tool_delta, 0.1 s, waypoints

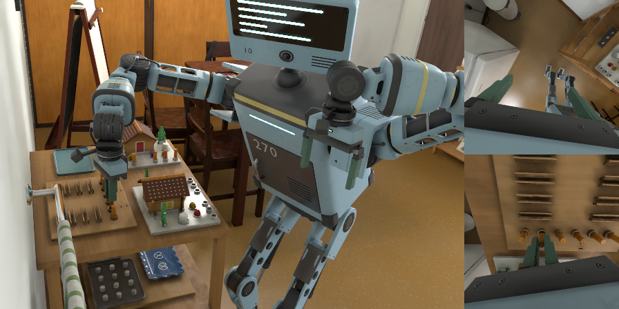R -281 679 1088, -1 100 0, -61 -1 79, 11. L 246 451 881, 0 100 0, -70 0 72, 110. Base. Camera 740, 4 43 90, 100 -8 0

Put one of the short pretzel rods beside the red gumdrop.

R471477421500499500499 L500500500 B500500500
